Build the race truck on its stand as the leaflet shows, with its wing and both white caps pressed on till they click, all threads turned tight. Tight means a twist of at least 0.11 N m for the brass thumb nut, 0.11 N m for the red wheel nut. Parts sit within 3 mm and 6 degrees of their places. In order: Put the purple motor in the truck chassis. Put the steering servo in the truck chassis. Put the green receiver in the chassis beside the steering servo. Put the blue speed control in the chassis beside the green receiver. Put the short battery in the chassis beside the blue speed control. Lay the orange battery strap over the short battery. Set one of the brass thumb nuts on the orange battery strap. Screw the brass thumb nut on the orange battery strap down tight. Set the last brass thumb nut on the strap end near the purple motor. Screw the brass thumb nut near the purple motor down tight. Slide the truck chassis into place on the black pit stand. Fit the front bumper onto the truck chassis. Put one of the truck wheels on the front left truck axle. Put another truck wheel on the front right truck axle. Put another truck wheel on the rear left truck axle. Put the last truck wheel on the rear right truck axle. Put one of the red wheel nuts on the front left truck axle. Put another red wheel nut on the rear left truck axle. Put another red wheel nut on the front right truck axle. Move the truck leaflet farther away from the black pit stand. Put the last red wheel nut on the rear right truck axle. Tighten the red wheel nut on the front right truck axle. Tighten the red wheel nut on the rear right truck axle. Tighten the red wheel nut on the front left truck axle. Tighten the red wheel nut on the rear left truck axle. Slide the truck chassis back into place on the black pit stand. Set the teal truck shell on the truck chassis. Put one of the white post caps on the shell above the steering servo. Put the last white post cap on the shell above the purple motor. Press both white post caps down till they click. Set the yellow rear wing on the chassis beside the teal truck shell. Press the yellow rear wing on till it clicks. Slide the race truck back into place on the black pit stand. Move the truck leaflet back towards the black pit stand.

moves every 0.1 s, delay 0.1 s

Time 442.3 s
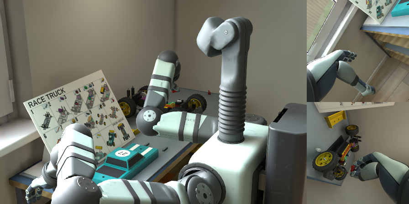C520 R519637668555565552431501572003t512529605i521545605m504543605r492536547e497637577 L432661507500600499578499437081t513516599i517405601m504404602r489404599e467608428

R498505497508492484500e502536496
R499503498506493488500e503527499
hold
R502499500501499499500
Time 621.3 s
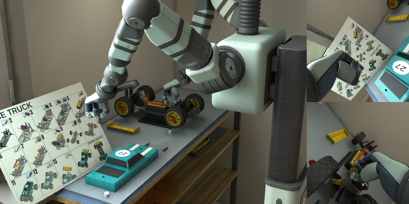C520 R515662698500600499413500550014t513524604i520551606m505551605r491534556e555546696 L456636591500600500577500436000t518463568i514460605m505464562r492466556e494538528

Rt501510497i499496498m500493498r500500498
Rt501513496i499495497m500492497
Rt501511497m499493498r500500497
R502499499
R506499497r500500498
R509499495t502512497i498494499m500493497r500500498
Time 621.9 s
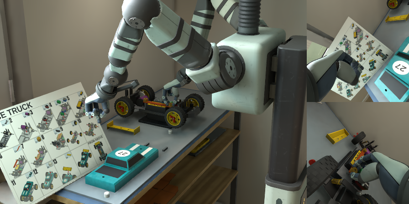C520 R516662698500600499413500550012t512526604i520551605m505550606r491534552e555545696 L456636591500600500577500436000t518463568i514460605m505464562r492466556e494538528

R509500496t502512496i498492498m500491496r500500498
R506500497t502513496i498490497m500489495r500500498
Ri498489496r500501498
Rr500501498
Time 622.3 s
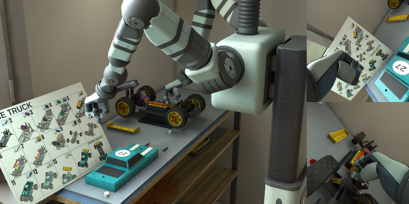C520 R517662697499600500413500550011t513528604i520552606m505551606r491534550e555545696 L456636591500600500577500436000t518463568i514460605m505464562r492466556e494538528

Rr500501498
Ri499491497r500501498
Rt502511497i499493498m499492497
Rt501504499i499497499m500497499r500500501
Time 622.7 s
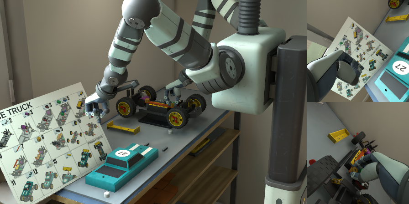C520 R518662696500600499413500550012t512526604i520552605m505551606r491536548e555545696 L456636591500600500577500436000t518463568i514460605m505464562r492466556e494538528

Rt500499500i499500500m501500500
Ri500501500m500501500
Ri500501500
Rt500499500m500501500
Rt500497500i500502500m500502500
Rt500495500i500505499m500506499r500499502
Rt500497500m500507499r500499504
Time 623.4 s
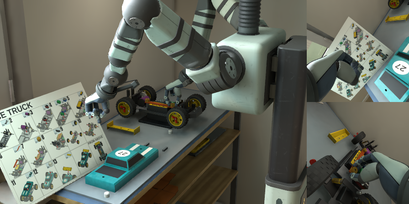C520 R518662696500600499413500550019t512523604i520555605m505554606r491535549e555545696 L456636591500600500577500436000t518463568i514460605m505464562r492466556e494538528

Ri500502500r500499504
Rm500501500r500499504
Rm500499500
R500498500500499500500r500500502
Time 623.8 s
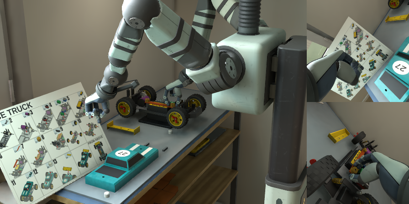C520 R518662696500600499413500550024t512521604i520558605m505559605r491534554e555545696 L456636591500600500577500436000t518463568i514460605m505464562r492466556e494538528

R500490500m500499500
R501481501
R502476500
R502476499
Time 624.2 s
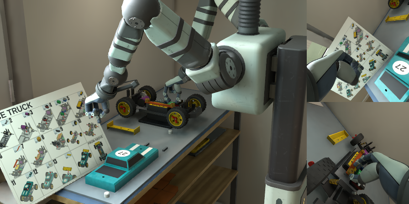C520 R518655697500600499413500549024t512521604i520557605m505558605r491534555e559540694 L456636591500600500577500436000t518463568i514460605m505464562r492466556e494538528

R501484500
hold
hold
hold
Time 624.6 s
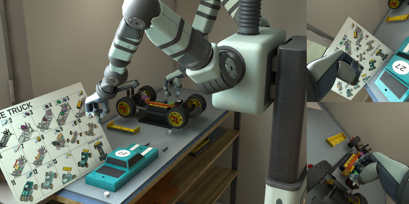C520 R518651697500600499413500549024t512521604i520557605m505558605r491534555e561536692 L456636591500600500577500436000t518463568i514460605m505464562r492466556e494538528

hold
hold
hold
hold
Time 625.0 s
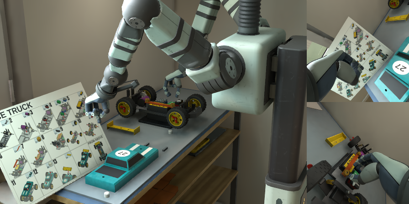C520 R518652697500600499413500549024t512521604i520557605m505558605r491534555e561536692 L456636591500600500577500436000t518463568i514460605m505464562r492466556e494538528

hold
hold
B500494500
B500483500
R503500501500500500500 B500468500
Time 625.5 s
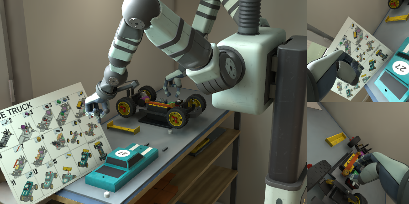C520 R518651698500600500413500549024t512521604i520557605m505558605r491534555e563536694 L456637593500600500577500436000t518463568i514460605m505464562r492466556e495538531

B500456499
B500447499
B500440499
B500438500
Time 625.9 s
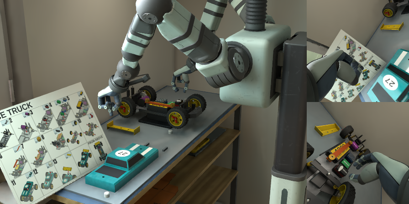C520 R530652718500600499413500549024t512521604i520557605m505558605r491534555e574537713 L467636613500600499577500436000t518463568i514460605m505464562r492466556e505538550

B500440500
B500445500
B499452499
B499461499
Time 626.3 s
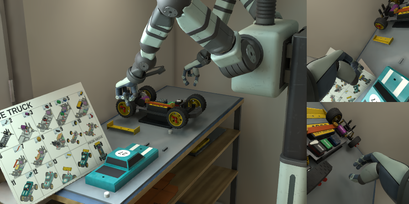C520 R541652738500600499413500549024t512521604i520557605m505558605r491534555e585536733 L479636633500600499577500436000t518463568i514460605m505464562r492466556e517538570

B500474500
B500488500
hold
hold
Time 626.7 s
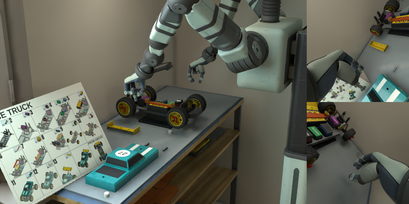C520 R545652745500600499413500549024t512521604i520557605m505558605r491534555e588536739 L483636640500600499577500436000t518463568i514460605m505464562r492466556e520538576

hold
hold
hold
hold
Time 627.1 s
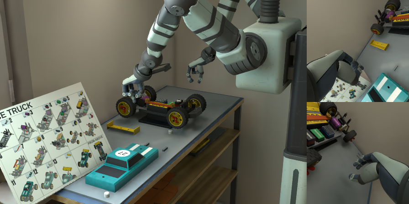C520 R545652744500600500413500549024t512521604i520557605m505558605r491534555e588536739 L482636639500600500577500436000t518463568i514460605m505464562r492466556e520538576

hold
hold
hold
Lt499500505i499492502m500499502
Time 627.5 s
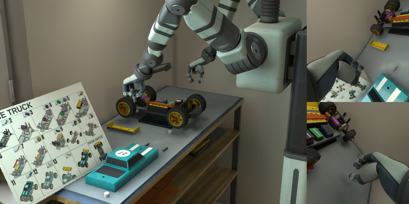C520 R545652744500600500413500549024t512521604i520557605m505558605r491534555e588536739 L482636639500600500577500436000t518463568i514460605m505464562r492466556e520538576

Lt497508523i498470503m499494514r500500508
Lt496529535i500445495m498468533r498485532
Lt497554524i502446487m498442529r496449539
Lt495559500i505460483m499434510r495427521
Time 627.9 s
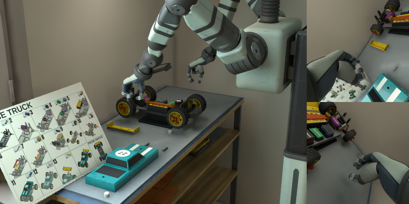C520 R545652744500600499413500549024t512521604i520557605m505558605r491534555e588536739 L482636639500600500577500436055t514490603i514410603m503434596r490450590e520538576

Lt498540488i504482488m500455495r500443501
Li502493494m500482493r502470490
Lt501506493i501497497m500494497r502489494
Lt501501499i500501501m500500501r501499500
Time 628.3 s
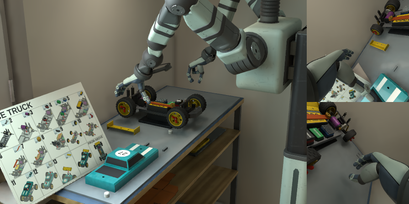C520 R545652744500600500413500549024t512521604i520557605m505558605r491534555e588536739 L482636639500600500577500436081t512530591i517391590m503391591r489391589e520538576

L499503491500499500500t501496504i500505504m500503504r500504504
L496508480500498500500t500496504m500505504r500505504
L493513467500495500500t500496503i500505504m500505504r500505504
L492516458500493500500i500504503m500505503
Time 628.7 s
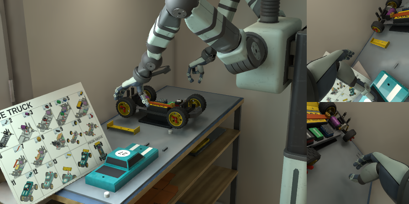C520 R545652744500600499413500549024t512521604i520557605m505558605r491534555e588536739 L480639632500600500579500439081t513526594i517396595m503395595r490396593e521541570

L491519454500492500500m500504503
L491523456500491500500t500498501
L492530462500493500500t500500499i500501501m500501500e497513491
L493535468500495500500t500493504i500506503m500503501e489511502
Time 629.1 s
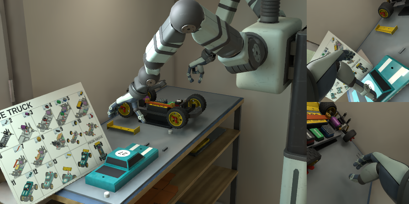C520 R545651743500600500413500549024t512521604i520557605m505558605r491534555e588536739 L477649614500600500585500448081t513524595i517399597m503399598r490398595e523549559

L495534475499497500500t500499501i501500500m501500500
L497529481t500497502i500502501m500501501
L499517489500499501500t500490504i500507502m500504501
L501506495t500503498i500498499m500499499
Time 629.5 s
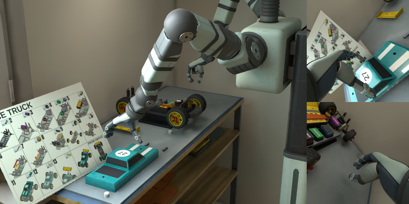C520 R545652744500600500413500549024t512521604i520557605m505558605r491534555e588536739 L475662606500600500587499451081t513518598i517404599m503401599r490398595e519556558

Lt500504498
Lm500497499
hold
hold
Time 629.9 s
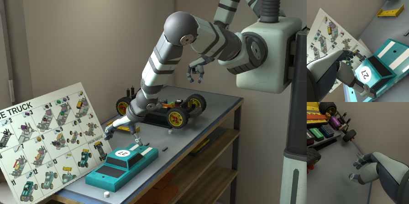C520 R545652744500600500413500549024t512521604i520557605m505558605r491534555e588536739 L475662606500600500587500451081t513522597i518399597m503399598r490398595e519556558

hold
L502499501
hold
hold
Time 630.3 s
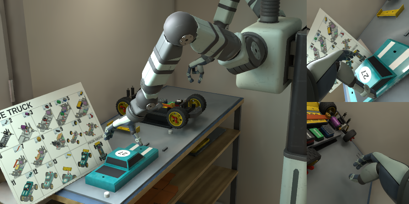C520 R545652744500600500413500549024t512521604i520557605m505558605r491534555e588536739 L475662606500600500587500451081t513522597i518399597m503399598r490398595e519556558

hold
L501511499500500499500
L500522497
L500525496
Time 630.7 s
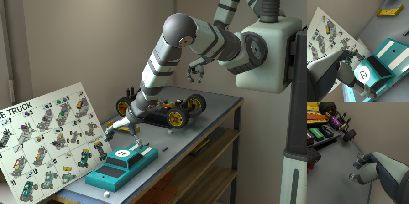C520 R545652744500600500413500549024t512521604i520557605m505558605r491534555e588536739 L475666605501600500587499451081t513522597i518399597m503399598r490398595e517560557

L500521497500501500500
L501517499
L501514500
L502508501
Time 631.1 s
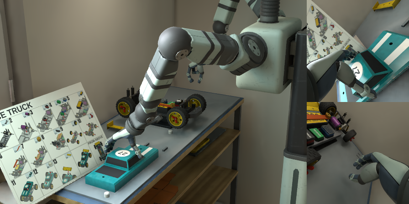C520 R545652744500600500413500549024t512521604i520557605m505558605r491534555e588536739 L474674605501600500587499450081t513522597i518399597m503399598r490398595e515566557

hold
L501499500
hold
Lt500498501i500502501m500501501r500502501
Lt500495503i500505503m500504503r500506504
Lm500504503
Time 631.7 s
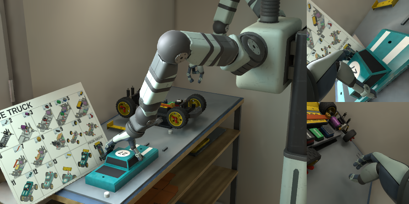C520 R545652744500600500413500549024t512521604i520557605m505558605r491534555e588536739 L474675605501600500587499450081t513521597i518400598m503399598r490399595e515568556

Li500504503m500505503r500505503
Li500504503m500505503r500506503
Lt500499501i500504503m500505503r500505503
Lt500499501i500506503m500505503r500505503
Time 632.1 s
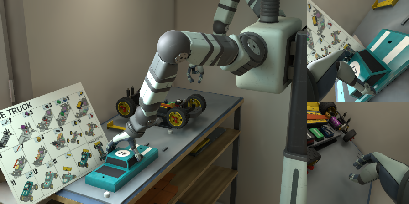C520 R545652744500600500413500549024t512521604i520557605m505558605r491534555e588536739 L474675605501600500587499450081t513517600i518405602m503405602r490406600e515568556

Lt500497501i500507503m500505502r500505501
Lt500496502i500502501m500505501r500506501
Lt500495503m500505501r500505500
Lt500498502m500504501r500505500
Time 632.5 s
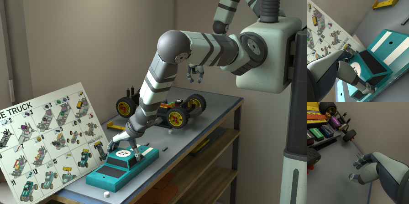C520 R545652744500600500413500549024t512521604i520557605m505558605r491534555e588536739 L474675605501600500587499450081t513515601i517409604m503411605r490413602e515568556

Lt500496501i500504501m500502500r500501500
Lt500487503i500508502m500504500r500502501
Lt500480504i500511503m500506501r500504501
Lt500480504i500510503m500508501r500505501
L501497500t500481503
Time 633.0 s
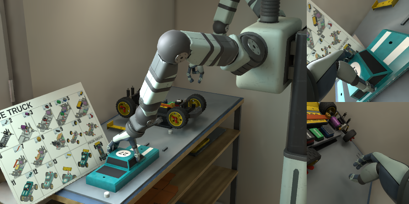C520 R545652744500600500413500549024t512521604i520557605m505558605r491534555e588536739 L475675605501600500587499450081t513512602i518412604m503412605r490413602e515568556

L501493500
L501484501
L501476501i500511503e507480502
L502471501e509477502
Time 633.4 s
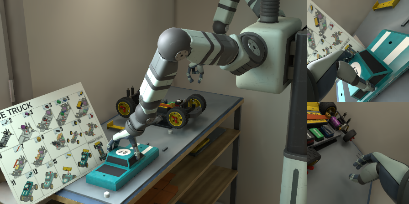C520 R545652744500600500413500549024t512521604i520557605m505558605r491534555e588536739 L474671605501600500587499450081t514511603i518411604m503412605r490413602e516563557

L502473500e509477503
L501482500t497482503r500505501e505485503
hold
hold
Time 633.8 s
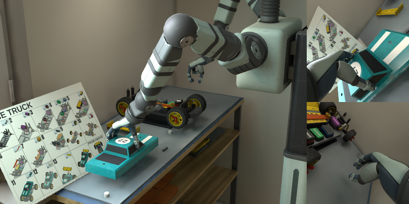C520 R545652744500600500413500549024t512521604i520557605m505558605r491534555e588536739 L474662605501600500587499450081t514511603i518411604m503412605r490413602e519556557

hold
L505489508499502501500
L508478518498505501500
L510466527497508502500t497483502
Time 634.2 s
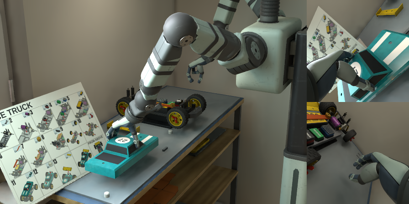C520 R545652744500600500413500549024t512521604i520557605m505558605r491534555e588536739 L475660607500600499586499448081t513511603i518411604m503412605r490413602e519553560

L512461533497509502500
L514459537497510502500
L514461538497511502500
L515466540497513502500e508474528
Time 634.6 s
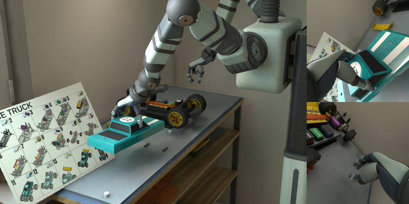C520 R545652744500600500413500549024t512521604i520557605m505558605r491534555e588536739 L479645620497600495578499438081t513510603i518410604m503411605r489412602e523539570

L516472543496514503500t496485502i500514504m501510501r501507502e505479531
L517481545496516503500e500484535
L516488544496517502500
L515492540497518501500i499513503r500505501
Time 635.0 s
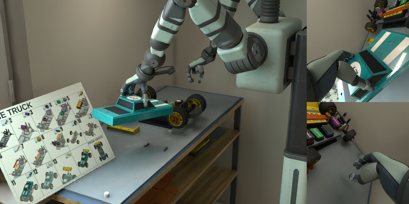C520 R545652744500600500413500549024t512521604i520557605m505558605r491534555e588536739 L485635638492599490563497422081t513511603i518410604m504411605r490412602e524531584

L513493536497519501500
L512495530498519501500
L511495528498519500500
L510497528498519499500
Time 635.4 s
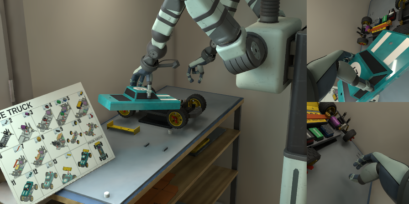C520 R545652744500600499413500549024t512521604i520557605m505558605r491534555e588536739 L490633653488599488540494409081t512511603i518410604m504412605r490413602e523530593

L510498528499519499500
L510499527499519499500
L510500527499519498500
L511501528500519497500
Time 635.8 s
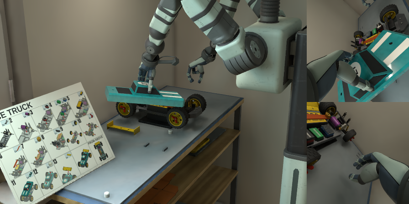C520 R545652744500600500413500549024t512521604i520557605m505558605r491534555e588536739 L494632665487599490513491401081t512511603i518410604m504412605r490413602e520531600

L511501529500519496500
L511501530501518496500
L511502532501518496500
L513503535501518495500
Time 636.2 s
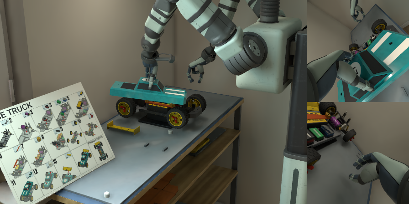C520 R545652744500600500413500549024t512521604i520557605m505558605r491534555e588536739 L498633677490599493486492401081t512511603i518410604m504412605r490413602e516536609

L514504539501518494500t498485503r501505501
L515506544502517495500
L516508547502515495500
L517512547502513496500t499483503m500507501r500504501
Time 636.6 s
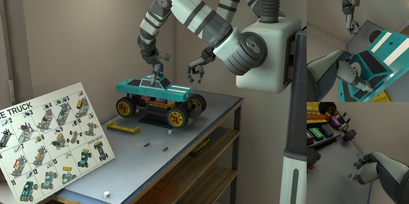C520 R545652744500600500413500549024t512521604i520557605m505558605r491534555e588536739 L504636695496600497461495408081t512513602i518411604m504413605r490414603e512544624

L516515543501510497500
L511520528501506498500
L505523513501503499500
L501522501
